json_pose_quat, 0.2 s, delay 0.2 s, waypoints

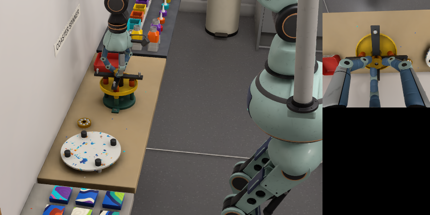R 504 118 920, 1 1 -100, 38 92 1, 23, tips 0 -19 145, 13 15 145, -19 2 145. Base. Camera -41 1542 1840, 22 -79 -57, -96 -28 2
{"arm": {"position": [0.504, 0.118, 0.920], "rotation": [0.004, 0.195, 0.981, 0.005], "gripper": 0.023, "thumb": [0.000, -0.019, 0.145], "index": [0.013, 0.015, 0.145], "middle": [-0.019, 0.002, 0.145]}, "base": [0.000, 0.000, 0.000]}

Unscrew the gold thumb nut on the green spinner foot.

{"arm": {"position": [0.503, 0.119, 0.922], "rotation": [0.006, -0.238, 0.971, 0.002], "gripper": 0.008, "thumb": [0.000, 0.001, 0.134], "index": [-0.005, -0.013, 0.127], "middle": [0.012, 0.003, 0.129]}}
